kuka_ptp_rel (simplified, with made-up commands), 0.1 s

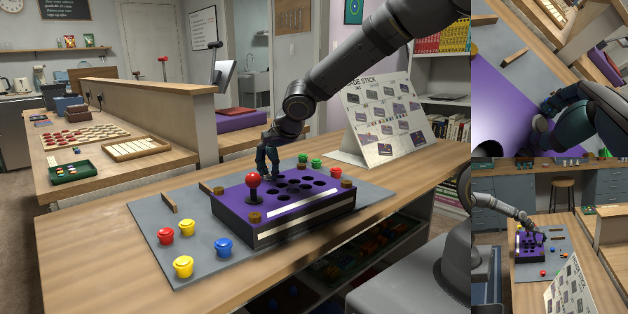R joints 6 7 21 120 -37 22 49, 495 89 83, 0 0 -100, 100 -8 0, 30, tips 13 18 105, 20 61 106, 6 61 105. Torso joints 447. Base. Camera -61 498 358, 82 -47 -31, -51 -86 -6

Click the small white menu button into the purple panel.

PTP_REL {A1 0.10, A2 -0.15, A3 0.07, A4 -0.07, A5 0.42, A6 0.15, A7 -0.42}
GRIP(17.7)
SET_index({index_x 0.0, index_y -0.9, index_z 0.0})
